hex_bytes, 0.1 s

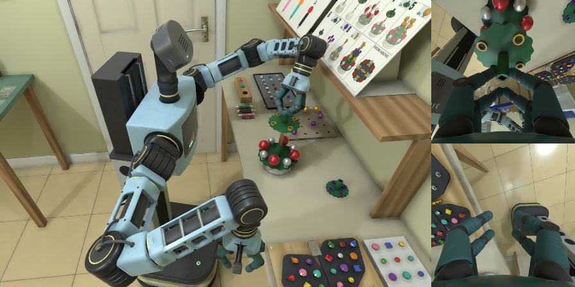R 56 664 339, 0 100 0, -98 0 19, 32, tips 19 -24 131, 19 24 131, -19 23 131, -19 -24 131. L 233 554 802, -31 89 -33, 77 3 -63, 14, tips 19 14 130, 19 -16 130, -19 -5 127, -19 5 126. Base. Camera 1601, 0 65 76, 100 0 0

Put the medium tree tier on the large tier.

800800800800800800B7D800800800800800800800800800800800800804800804800800800FFF800800800800800800800800800800800800800800800
